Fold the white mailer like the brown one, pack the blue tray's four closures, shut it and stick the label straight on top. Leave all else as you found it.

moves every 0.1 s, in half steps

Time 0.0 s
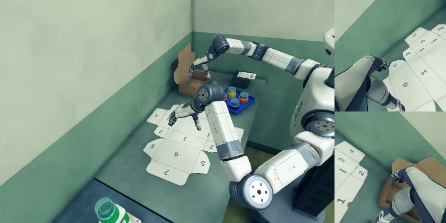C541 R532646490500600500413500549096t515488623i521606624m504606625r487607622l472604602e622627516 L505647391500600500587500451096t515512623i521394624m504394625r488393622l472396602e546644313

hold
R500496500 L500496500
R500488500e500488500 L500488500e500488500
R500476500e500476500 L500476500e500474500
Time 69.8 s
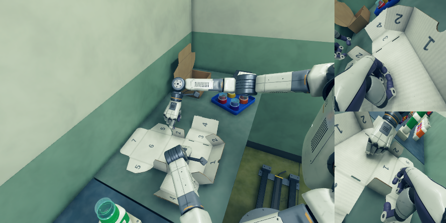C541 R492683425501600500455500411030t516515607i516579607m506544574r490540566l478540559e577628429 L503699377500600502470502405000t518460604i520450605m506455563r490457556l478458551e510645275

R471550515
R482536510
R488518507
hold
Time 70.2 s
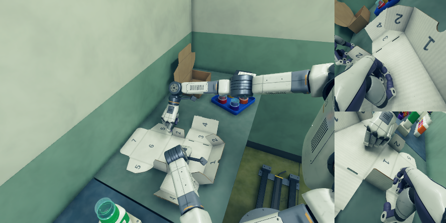C541 R489688427500600500455500411030t516515607i516579607m506544574r490540566l479539560e569624422 L503699377500600502470502405000t518460604i520450605m506455563r490457556l478458551e510645275

hold
hold
hold
hold
R496506502
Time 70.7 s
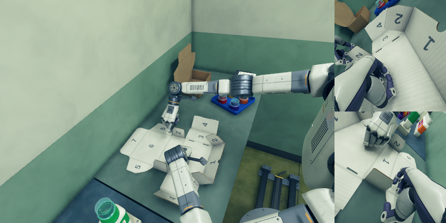C541 R489688427500600500454500411030t516515607i516579607m506544574r490540566l479539560e569624422 L503699377500600502470502405000t518460604i520450605m506455563r490457556l478458551e510645275

R494508501
R494506501
hold
hold
R496512502501498503500
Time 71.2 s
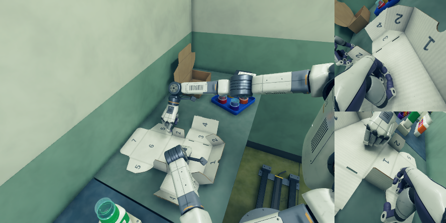C541 R488689427500600500454500411030t516515607i516579607m506544574r490540566l479539560e568623421 L503699377500600502470502405000t518460604i520450605m506455563r490457556l478458551e510645275

R496520500503498507500
R494528498505496510500
R494530501506496513500
R494526501504498509500
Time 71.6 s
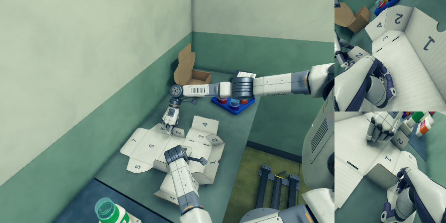C541 R488693427493600504457500410030t516515607i516579607m506544574r490540566l479539560e572628422 L503699377500600502470502405000t518460604i520450605m506455563r490457556l478458551e510645275

R497516501501498506500
R504508498
R514504493502500501500e538522529
R520492491
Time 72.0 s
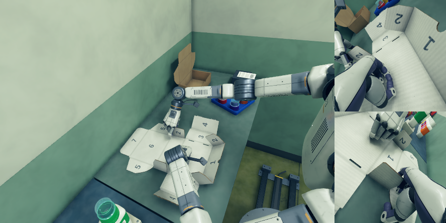C541 R489695426490599505457500410030t516515607i516579607m506544574r490540566l479539560e576632425 L503699377500600502470502405000t518460604i520450605m506455563r490457556l478458551e510645275

R521476490
R527470487
R533470485
R537474483
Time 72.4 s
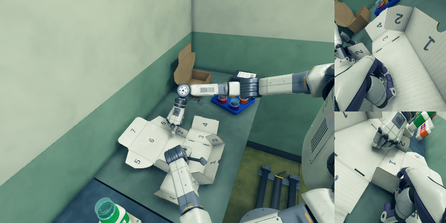C541 R494688424490599505457500410031t516515607i516579607m506544574r490540566l479539560e585635432 L503699377500600502470502405000t518461604i520450605m506455563r490457556l478458551e510645275

R541478481
R545484479m500500501
R546490480
R546498480
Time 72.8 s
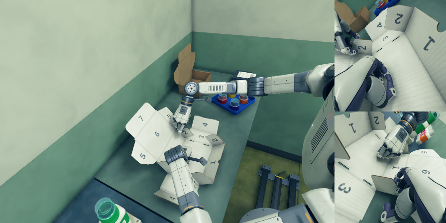C541 R503683419490599505457500410030t516515607i516579607m506544574r490540566l479539560e596637438 L503699377500600502470502405000t518461604i520450605m506455563r490457556l478458551e510645275

R546504480
R545512479
R542516482m499500500
R539522484
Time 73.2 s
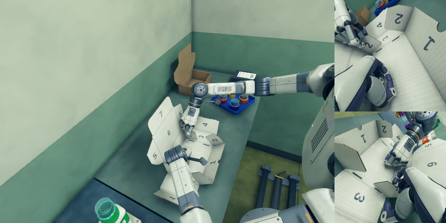C541 R513684415490599505457500410030t516515607i516579607m506544574r490540566l479539560e605640440 L503699377500600502470502405000t518460604i520450605m506455563r490457556l478458551e510645275

R532524487
R519524493m500500501
R506522499 L501528491
Rm500500502 L502510489496498500500
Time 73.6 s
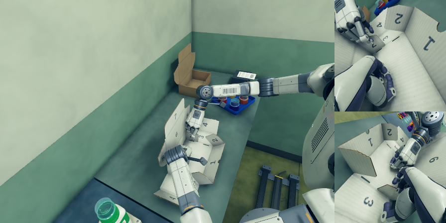C541 R517686412489599505457500410030t516515607i516579607m506543572r490540566l479539560e610642441 L503699377500600502470502404000t518460605i520450606m506455563r490457556l478458551e510645275

Rm500500503 L506484487i502510495
Rm500500504 L508448484497498501500
L505414484499496502500
R500518504m500501505 L498406473
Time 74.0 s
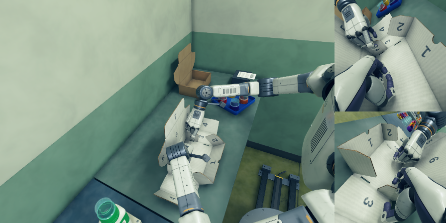C541 R517686412489599504457499410030t516515607i516579607m506543572r490540566l479539560e610642441 L505689374500600500473500404000t518460606i519450607m506455563r490457556l478458551e508642271

Rm500501505 L490410460501498498500
L483420449504498493500
Rm500501506 L483436444506500487500
L490462456510500480500t501492496i501507496m500499498r499499498l500499499
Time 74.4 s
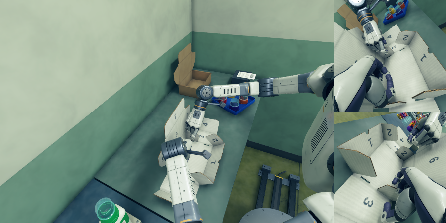C541 R517686412489599504457499410030t516515607i516579607m506543573r490540566l479539560e610642441 L503672364504600503474504404000t518460606i519450607m506455563r490457556l478458551e506635260

L500492474514500474500t500498499i500502499m500499497l500499498
L504510486518498471500t500499499i500500499m501500500r499500500l501500500
Rm500502506 L505516492519498470500i499500500m500501503r500501503l501501503
L508520491519500470500m500501505r501502504l501502504
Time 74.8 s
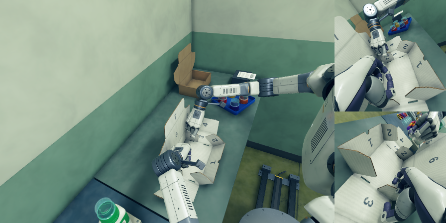C541 R517686412489599504457499410030t516515607i516579607m506543573r490540566l479539560e610642441 L505671360523596515477521405000t517461606i520449607m507455562r489457556l478458551e510638253

L508520491519500470500t500499499m500501504r501502504
L507520493519498470500m500501503l501501502
Rm499502505 L507518493518498471500
L507518493516498475500m500500501e521522492
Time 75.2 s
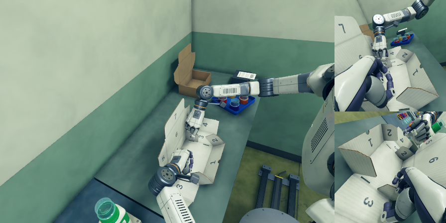C541 R517686412488599504457499410030t516515607i516579607m507543574r490540566l479539560e610642441 L507674358543586529484538409000t517461606i520449608m507456567r490459560l479460554e516644251

L503514495513500480500m500500501l500500501
L502512497510500485500
L501508498506500490500r500500501
hold
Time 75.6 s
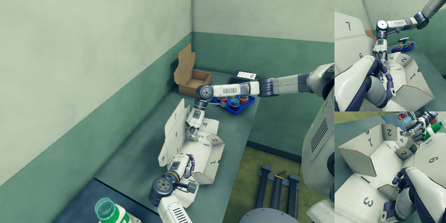C541 R517686412488599504457499410030t516515607i516579607m506543574r490540566l479539560e610642441 L509676357552578535489547412000t517461606i520449607m507456568r490459560l478460555e519647250

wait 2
Rm500502505
Lt500498499
L495504504i500502499
hold
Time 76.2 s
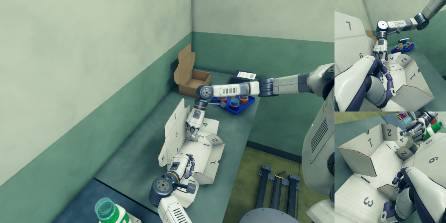C541 R517686412488599504457499410030t516515607i516579607m506543574r490540566l479539560e610642441 L509676357552578535489547412000t517461606i519449607m507456568r490459561l478460555e519648250

Lt501498499
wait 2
Lt503496500i500498501m500500501
Lt522487501i497481511m499503514r500501504l501501501
Lt539473495i498443511m497479548r499497534l501503513
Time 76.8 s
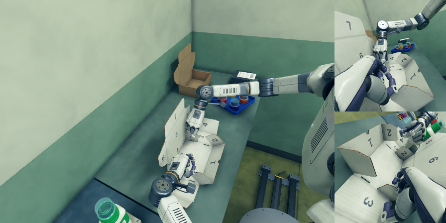C541 R517686412488599504457499410030t516515607i516579607m506543574r490540566l479539560e610642441 L509676357552578535489547412000t531454608i517437616m506459577r491460564l479461556e519648251

Lt541461483i504425497m496428553r494459558l494486541
Lt523455472i508433480m499395521r491404537l484443544
Lt499459471i508467483m501417490r489403503l479420518
Lt492474480i505488490r499439478l484435491
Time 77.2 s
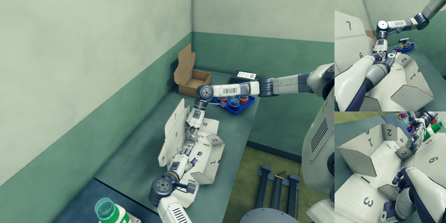C541 R517686412488599504457499410030t516515607i516579607m506543574r490540566l479539560e610642441 L509676357552578535489547412028t562403578i524362603m504357612r480366608l461396600e519648251

Lt493489492i503496495m500489491l496469482
Lt496496496i502496495m500492492r502494493l501490491
Rt502511499i501488500m500501502 L497512505t498498500i501496496l502496495
Rm500500501 L495530508t498500501
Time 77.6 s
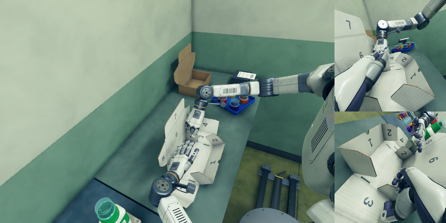C541 R517686412489599504457499410022t516521607i517572608m506544573r490540566l479539560e610642441 L509678358552578535489547412029t556396573i527356597m504347602r482356597l460378587e519648251

Ri501488500m500500501 L491550513
Rt501506499i501495500 L489566517i500499499l500501501
Rt499496499i500498499m500500502l500500499 L490568515500502500500i500499498l499498497
Rt499503498i501492496m500501500r500501498l500501498 L495560508
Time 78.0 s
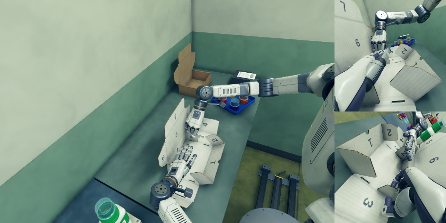C541 R517686412489599504457499410014t517525606i517566607m507543571r490540566l479539559e610642441 L507690360553577535489547413030t555396574i527356597m504346602r482355597l461380589e521652257

Rt501512495i503484491m500501498r500500497l501500497 L497544505
Rt502520492i504481488m500500497r500500497l501500497 L499534502i500499498
R497506501t502513495i503486492m500500497r500500497l501500497 L500532500i500499498l500497496
R492486495t500493504i498512507m499500507r500500502l500500502e493490507 L502530501i500498497l500497495
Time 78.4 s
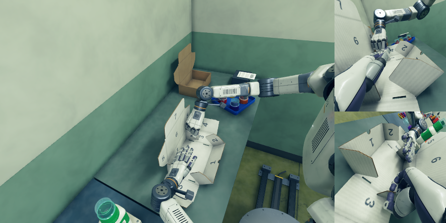C541 R518687411490599505457500409000t518537602i520554602m507544567r490540562l479539556e610642441 L506692361548580537487548414029t555396574i526359600m504346602r482355597l461379588e522654258

R495462490t500491505i497514508m499500508r500501503l500500502 Li500498497
R504436490t500490505i497515508m500500506 Ll499497495
R524434485499500497500t500496501i499504501r500500502l500500502 Ll499498495
R547452475496500495500t499500500i500498499 L503526499494502484500l499498495
